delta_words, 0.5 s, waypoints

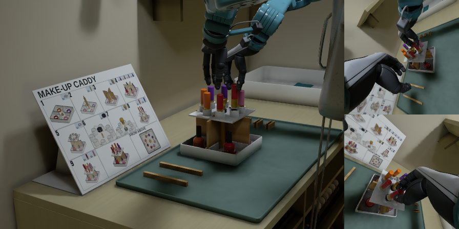R 174 332 1405, -1 100 0, -61 0 79, 14, tips 15 31 125, 24 59 126, 6 60 126. L 103 283 1242, 0 100 0, 21 0 -98, 35, tips 15 -21 125, 24 -72 125, 6 -71 125. Base. Camera 562, -1 28 96, 100 2 0

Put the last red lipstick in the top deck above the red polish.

R down 10 away 1 tipnear 1 cw 1 close 14t501505499i500498499m500497499 L right 0 open 1t500500500i500500500
